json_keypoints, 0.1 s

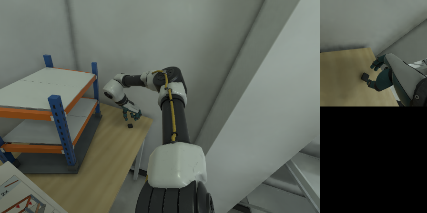R 333 -661 66, 1 0 -100, -79 -62 -1, 36, tips 15 21 125, 24 73 126, 6 72 125, -10 40 66, -21 39 59. Base. Head -76 29. Camera 113 -94 555, 10 -84 -53, -95 -24 19
{"arm": {"points": [332.5, -661.4, 185.9, 355.2, -643.7, 66.0, 311.1, -678.5, 65.7], "thumb": [15.0, 21.4, 124.7], "index": [23.7, 72.9, 125.6], "middle": [6.0, 72.4, 125.0], "ring": [-9.8, 39.9, 66.3], "little": [-20.8, 39.4, 59.3]}, "base": [0.0, 0.0, 0.000], "head": [-1.334, 0.513]}

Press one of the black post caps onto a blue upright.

{"arm": {"points": [332.8, -661.0, 163.5, 354.2, -643.2, 43.5, 310.1, -678.6, 43.6], "thumb": [15.1, 21.2, 124.8], "index": [23.8, 73.1, 125.6], "middle": [6.0, 72.7, 125.4], "ring": [-9.7, 39.9, 66.1], "little": [-21.4, 39.5, 59.4]}}
